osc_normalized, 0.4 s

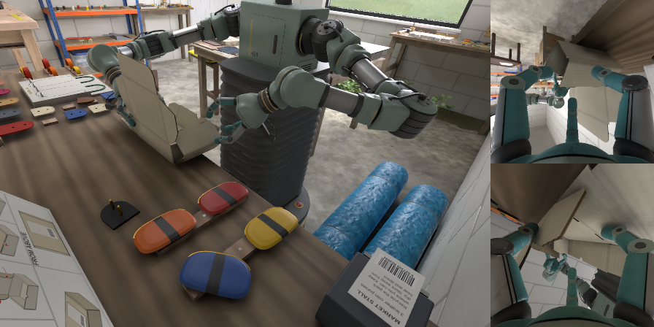R 536 -90 852, -17 78 -60, -98 -22 -1, 104, tips 0 -63 146, 48 29 146, -53 31 147. L 456 174 895, 37 -69 -62, 63 68 -38, 68, tips 0 42 146, 36 -21 146, -37 -21 146. Base. Camera 865 664 1242, -59 -55 -59, -71 70 6

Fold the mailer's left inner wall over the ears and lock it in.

[0.000, 0.000, 0.000, 0.000, 0.000, 0.000, -0.80, 0.000, 0.008, 0.004, 0.001, -0.007, 0.000, 0.000, 0.000, 0.000, -0.066, -0.079, -0.184, -0.170, -0.033, 0.046, 0.04, 0.000, 0.000, 0.000, 0.000, 0.000, 0.000, 0.000, 0.000, 0.000, 0.000, 0.000, 0.000]
